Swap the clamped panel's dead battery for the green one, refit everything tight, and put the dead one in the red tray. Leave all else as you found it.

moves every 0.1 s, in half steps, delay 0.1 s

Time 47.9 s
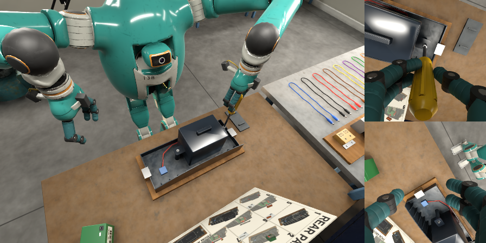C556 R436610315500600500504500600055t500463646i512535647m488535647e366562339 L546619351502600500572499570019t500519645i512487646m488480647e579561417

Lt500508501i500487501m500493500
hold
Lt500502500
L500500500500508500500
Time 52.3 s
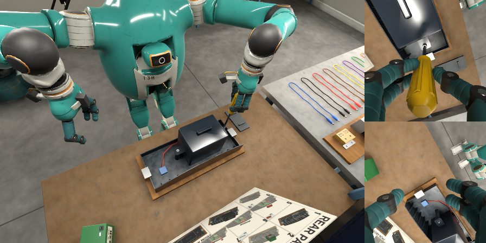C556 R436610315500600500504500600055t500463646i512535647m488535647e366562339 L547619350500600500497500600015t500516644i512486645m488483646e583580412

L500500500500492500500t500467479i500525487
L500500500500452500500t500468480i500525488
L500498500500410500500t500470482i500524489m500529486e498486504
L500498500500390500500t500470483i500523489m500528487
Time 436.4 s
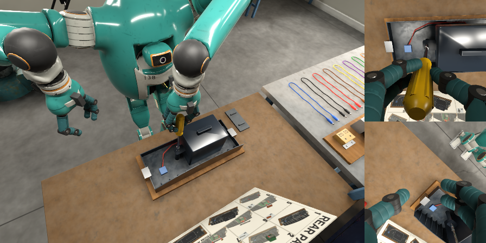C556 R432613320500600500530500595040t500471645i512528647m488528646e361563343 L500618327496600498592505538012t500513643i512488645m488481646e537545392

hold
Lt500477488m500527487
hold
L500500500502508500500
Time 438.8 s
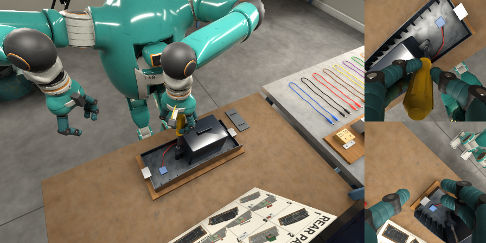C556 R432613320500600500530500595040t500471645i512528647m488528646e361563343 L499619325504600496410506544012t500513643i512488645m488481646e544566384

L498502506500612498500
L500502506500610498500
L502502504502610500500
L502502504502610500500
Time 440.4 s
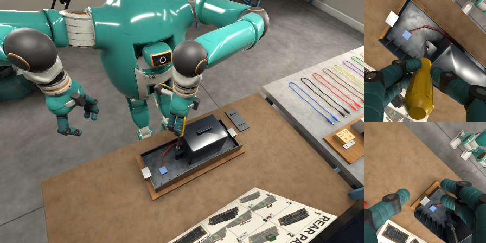C556 R432613320500600500530500595040t500471645i512528647m488528646e361563343 L500619327496600495542506590015t500515644i512487645m488479646e550572385

Lt500504500i500496500m500497500
Lt500511501i500487501m500491500
Lm500493500
Lt500508501m500497500
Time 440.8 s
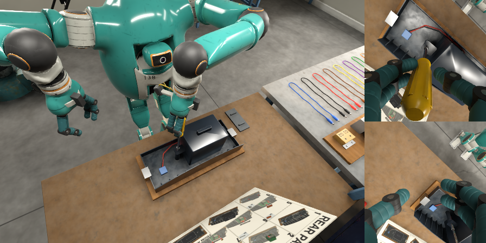C556 R432613320500600500530500595040t500471645i512528647m488528646e361563343 L500620327496600496542506591032t500524644i512477646m488473646e550572385

Lt500504501
L500500500500492500500m500501500
L498500498502452500500i500499500
L496500496502408500500t500501500
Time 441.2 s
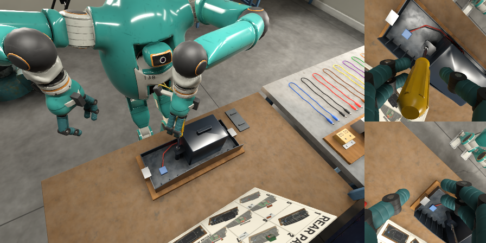C556 R432613320500600500530500595040t500471645i512528647m488528646e361563343 L500620326497600496528505596038t500528645i512473646m488472646e550572385

L496500496500386500500e488478500
L498500496500384502500
L500498496500384502500
L500500494502382502500
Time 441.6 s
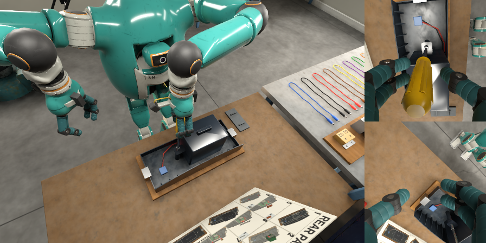C556 R432613320500600500530500595040t500471645i512528647m488528646e361563343 L499619325501600495445505583039t500528645i512473646m488472646e547568385

L500500496502382502500
L502500496500384502500
L504500496500384502500e486480500
L504500498500384502500
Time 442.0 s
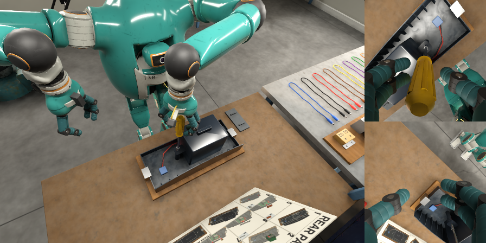C556 R432613320500600500530500595040t500471645i512528647m488528646e361563343 L500620325503600497401503510039t500528645i512473646m488472646e544564384

L504500500500382502500
L502500500500382502500
L504500500500384502500
L504498500500384502500
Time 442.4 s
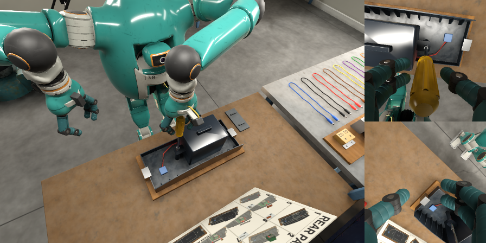C556 R432613320500600500530500595040t500471645i512528647m488528646e361563343 L500620325503600500429502429039t500528645i512473646m488472646e542561385

L504498502498382502500
L502500502498382502500e496478508
L500500504498384502500
L500500504500384502500
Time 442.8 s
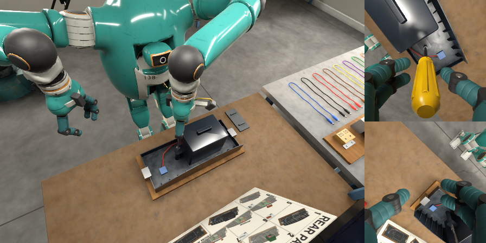C556 R432613320500600500530500595040t500471645i512528647m488528646e361563343 L501619325501600500510500401039t500528645i512473646m488472646e542557387

L500498502500384502500
L500500502498384502500
L498500504498384500500
L498500504500384500500e482470510
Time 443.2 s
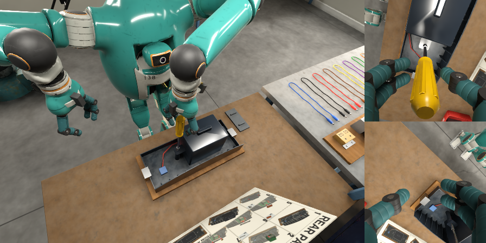C556 R432613320500600500530500595040t500471645i512528647m488528646e361563343 L501619326500600500583500445039t500528645i512473646m488472646e540553388

L498498500500384500500
L498500500498392500500
L498498500498432500500
L500500500500476500500
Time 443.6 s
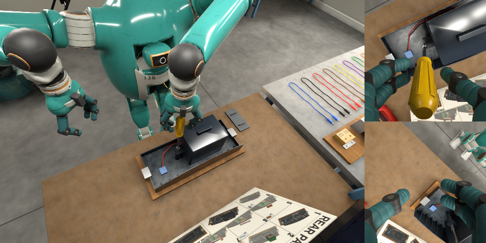C556 R432613320500600500530500595040t500471645i512528647m488528646e361563343 L500619326501600499599499514039t500528645i512473646m488472646e536547390

hold
hold
Lt500496500i500504500m500504500
Lt500489500i500512500m500512500
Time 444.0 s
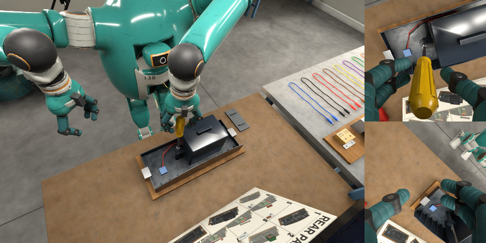C556 R432613320500600500530500595040t500471645i512528647m488528646e361563342 L500619326501600500599499515038t500528645i512473646m488473646e536548390

Lt500489500
Lt500497499i500503499m500503499
Lt500484494i500512496m500512496
Lt500471485i500522490m500523490
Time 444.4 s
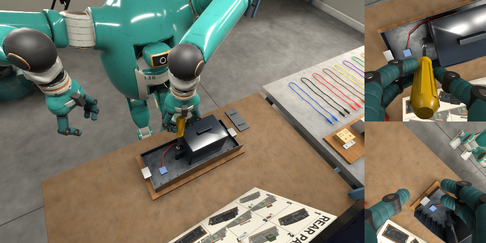C556 R432613320500600500530500595040t500471645i512528647m488528646e361563343 L500619326501600500599499515019t500518644i512483645m488482646e536548390

L500500500500506500500t500463477i500530485m500531485
L500500500500548500500t500467479i500524488m500532484
L502500500500592500500t500472484i500520491m500529487
L502498500500612498500t500477488i500515494m500525490
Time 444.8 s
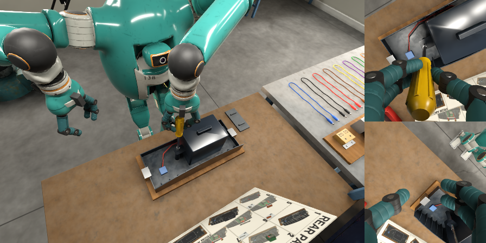C556 R432613320500600500530500595040t500471645i512528647m488528646e361563343 L500620326500600499598500480011t500514643i512489644m488482646e538550389

L502500498500618498500t500474486i500517492m500527488
L500500498500618498500t500472484i500520491m500529487
L500500498500616498500t500471483i500520490m500530486
L500500498500616498500m500529486
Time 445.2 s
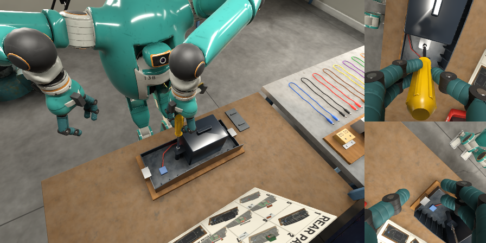C556 R432613320500600500530500595040t500471645i512528647m488528646e361563343 L500619326500600499547499412011t500514643i512489644m488482646e542555387

L500500498500618498500t500473484i500519491m500528487
L498500498500618498500t500473485i500518491e506516496
L498500498498618498500
L498500498498618498500t500474486i500518492
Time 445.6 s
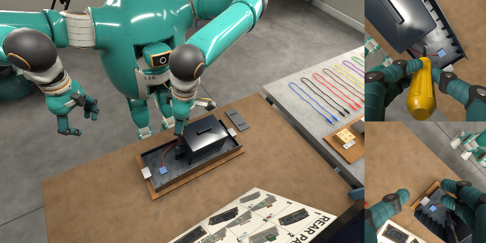C556 R432613320500600500530500595040t500471645i512528647m488528646e361563343 L500619325500600498461499408011t500514643i512489644m488482646e544559386

L498500498500618498500m500527488
L496500500500618498500i500517492
L496500500500618498500
L496500502500618498500
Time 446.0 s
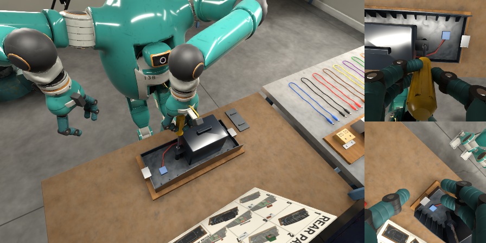C556 R432613320500600500530500595040t500471645i512528647m488528646e361563343 L500619325500600498404500473012t500514643i512489644m488482646e545564385

L496500502500618500500
L498500502500618500500e504512498
L498500502500618500500
L498500502500616498500t500475487
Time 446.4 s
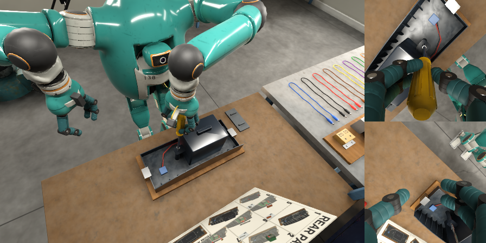C556 R432613320500600500530500595040t500471645i512528647m488528646e361563343 L499619325499600499418500557012t500514643i512489644m488482646e546567384

L500502502500616498500
L500500502500618500500
L500500504500618500500
L500502504500618498500
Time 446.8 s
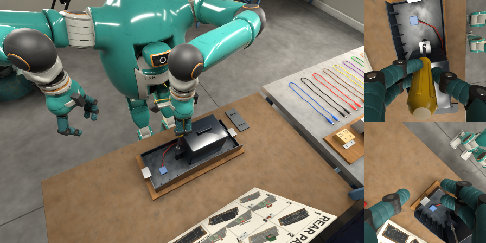C556 R432613320500600500530500595040t500471645i512528647m488528646e361563343 L499620326499600499493501600012t500515644i512489644m488483646e547571383

L500500502500610498500
L502500500500568500500
L500500500500524500500
L500500500t500477489i500514494m500524490
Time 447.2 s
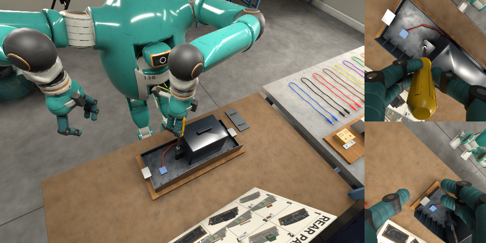C556 R432613320500600500530500595040t500471645i512528647m488528646e361563343 L500620326499600499544501590012t500515644i512489644m488483646e547572383

Lt500483493i500509496m500520492
Lt500484493m500519492
L502500502
L504500502500500502500t500487495i500507497m500515495
L502500502t500496498i500502499m500505498
Lt500501500i500499500m500499500
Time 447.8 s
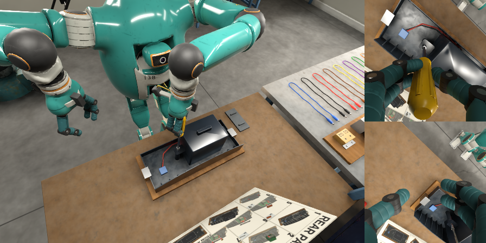C556 R432613320500600500530500595040t500471645i512528647m488528646e361563343 L500620326499600499544501590012t500515644i512489645m488483646e547572383

Lt500502500i500498500m500498500
Lt500503500i500497500m500497500
Lt500504500i500496500m500496500
Lt500510500i500487501m500491500
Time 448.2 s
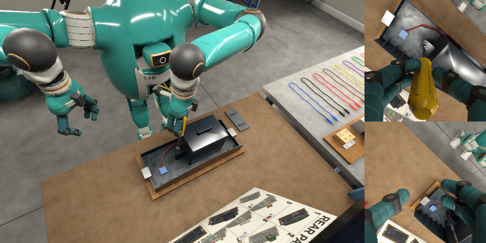C556 R432613320500600500530500595040t500471645i512528647m488528646e361563343 L500620326499600499544501590020t500519644i512486645m488479646e548572383

Lt500509501m500493501
Li500490501m500496500
Li500495501m500499500
L500500500500492500500
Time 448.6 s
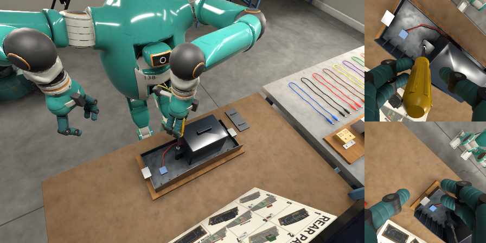C556 R432613320500600500530500595040t500471645i512528647m488528646e361563343 L500620326499600499544501590037t500528645i512474646m488473647e548572383

L500500498500452500500t500501500
L498500498500410502500e498484504
L498500498500390502500
L500500496500386500500
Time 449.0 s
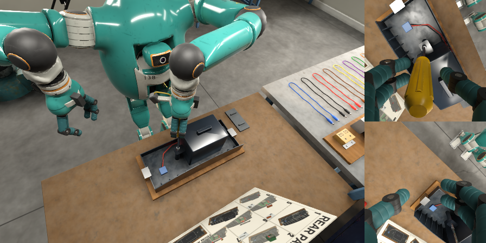C556 R432613320500600500530500595040t500471645i512528647m488528646e361563343 L500620326499600498489502599038t500528645i512473646m488473646e547570384

L500500496500384502500
L500500496500384502500
L500500496500386502500
L500500498500386502500
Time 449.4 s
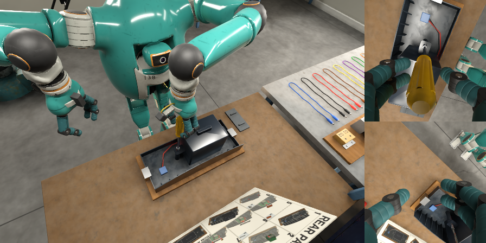C556 R432613320500600500530500595040t500471645i512528647m488528646e361563343 L500620325500600498417501555038t500528645i512473646m488473646e546567384

L502500498500386502500
L504500498502384502500e492480504
L502498500502384502500
L502498500500384502500
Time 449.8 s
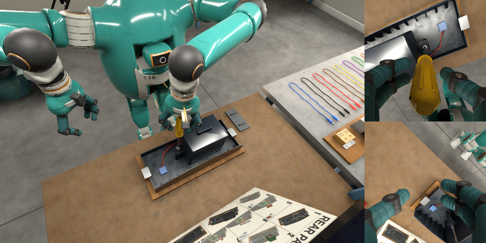C556 R432613320500600500530500595040t500471645i512528647m488528646e361563343 L500619325500600499404500472038t500528645i512473646m488473646e545564385

L502500500500386502500
L504500500500386500500
L502500500500384500500
L500500502500384502500
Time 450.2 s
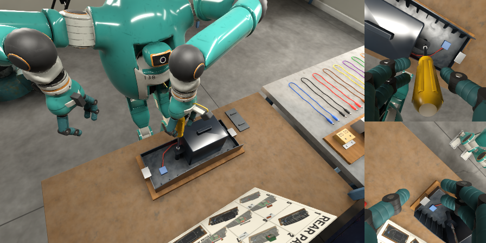C556 R432613320500600500530500595040t500471645i512528647m488528646e361563343 L501620325501600499460499408038t500528645i512473646m488473646e544560386

L502500504500386502500e494476508
L502500502500386502500
L500500502500384502500
L500498502500384502500
